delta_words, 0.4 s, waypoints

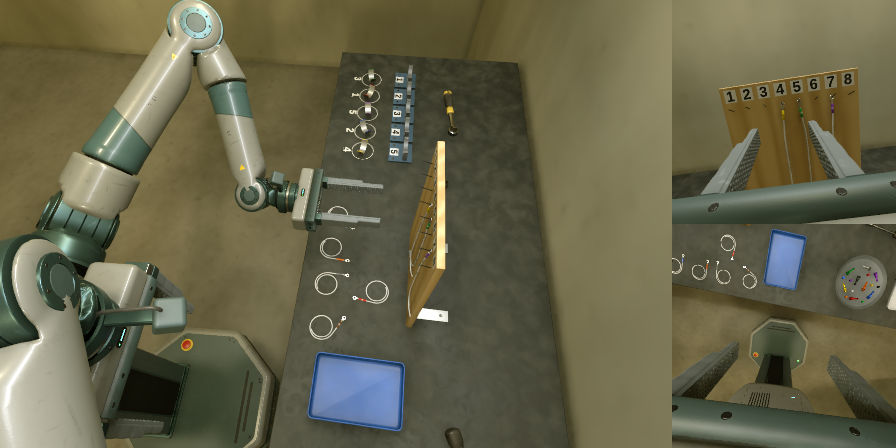R -225 492 76, 0 100 0, -8 0 -100, 128. L 61 685 415, 99 -1 -13, -13 0 -99, 70. Base. Camera 1842, -3 88 48, 100 3 0

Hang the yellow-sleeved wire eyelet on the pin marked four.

done
